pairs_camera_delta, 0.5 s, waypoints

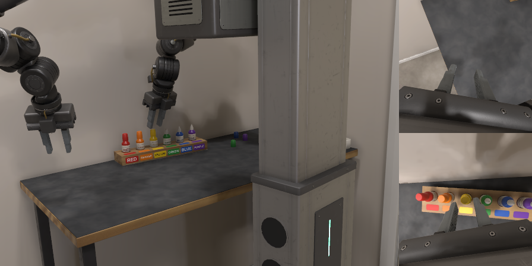R -156 -33 1487, -24 85 47, 69 -19 69, 32. L -367 38 1107, 2 82 58, 100 -6 5, 38. Base. Camera 425, -4 -97 -23

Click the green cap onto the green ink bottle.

R: position x=+39 y=-25 z=-6 rotation rx=-0.2 ry=+0.8 rz=+0.0 | L: position x=+0 y=+0 z=+0 | base forward=+0 left=+0 turn_left=+0.0
